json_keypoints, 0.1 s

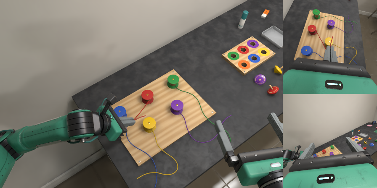R 496 -264 1221, 86 49 -13, 48 -87 -4, 110. L 542 47 943, 57 -43 -70, -60 -80 0, 1. Camera 203 -159 1712, 50 23 -84, 35 -94 -5
{"right": {"points": [392.5, -322.0, 1236.9, 464.6, -206.8, 1224.3, 527.7, -320.3, 1218.4]}, "left": {"points": [474.2, 98.3, 1026.8, 536.1, 38.2, 942.7, 548.8, 55.0, 942.7]}}

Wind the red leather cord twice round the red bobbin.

{"right": {"points": [392.5, -321.7, 1236.9, 464.8, -206.6, 1224.2, 527.8, -320.2, 1218.5]}, "left": {"points": [479.4, 146.5, 1024.7, 546.5, 94.8, 939.0, 556.8, 112.0, 939.1]}}
